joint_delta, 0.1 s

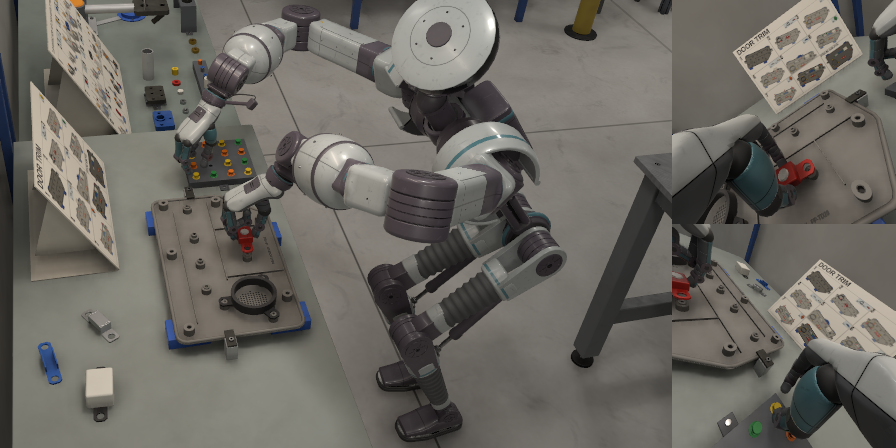R joints 113 65 -72 122 70 -65 31, 696 -218 63, 0 0 -100, 89 46 0, 14, tips 21 34 153, 23 81 154, 8 55 93. L joints -18 138 56 133 65 -66 96, 632 89 86, -1 1 -100, -100 0 1, 16, tips 22 -32 153, 23 -81 155, 9 -56 79. Torso joints 281. Base. Camera 952 1518 1348, -27 -72 -64, -96 28 10

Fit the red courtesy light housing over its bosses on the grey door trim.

R500500500500500500500501t500500500i500500500m500500500 L498499498502495502503485t501489497i502512497m500500500 B500500500
